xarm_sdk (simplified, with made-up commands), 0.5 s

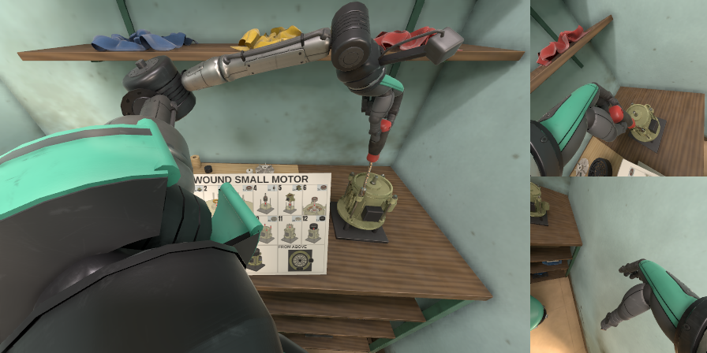R 258 -375 481, 0 0 -100, 99 14 0, 96, tips 15 -12 123, 21 106 124, 4 106 125, -13 107 122, -28 104 102. L 465 252 394, 19 -15 -97, -97 -15 -17, 14, tips 13 -27 124, 16 -67 125, 7 -45 63, -10 -43 56, -22 -42 51. Base. Head 57 39. Camera 50 72 581, 42 65 -63, 84 -55 -1
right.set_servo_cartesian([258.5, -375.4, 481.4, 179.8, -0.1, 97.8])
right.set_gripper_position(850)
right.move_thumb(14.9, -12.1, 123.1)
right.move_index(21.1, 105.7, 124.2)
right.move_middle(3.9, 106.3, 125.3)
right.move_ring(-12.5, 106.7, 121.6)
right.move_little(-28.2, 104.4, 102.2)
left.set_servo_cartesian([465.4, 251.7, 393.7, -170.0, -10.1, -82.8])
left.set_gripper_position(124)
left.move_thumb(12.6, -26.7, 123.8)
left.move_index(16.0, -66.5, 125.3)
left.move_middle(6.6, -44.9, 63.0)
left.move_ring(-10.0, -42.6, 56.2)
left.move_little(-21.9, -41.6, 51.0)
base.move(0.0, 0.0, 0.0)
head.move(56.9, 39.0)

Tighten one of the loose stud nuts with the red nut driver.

right.set_servo_cartesian([258.9, -376.1, 481.0, 179.8, -0.1, 97.8])
left.set_servo_cartesian([466.3, 251.8, 395.0, -169.5, -11.2, -73.9])
left.set_gripper_position(0)
left.move_thumb(19.2, -63.8, 107.7)
left.move_index(22.4, -29.7, 107.3)
left.move_middle(6.5, -45.2, 63.4)
left.move_ring(-10.1, -42.7, 56.0)
left.move_little(-21.5, -41.7, 50.9)
base.move(0.1, 0.1, 0.0)
head.move(56.8, 39.0)
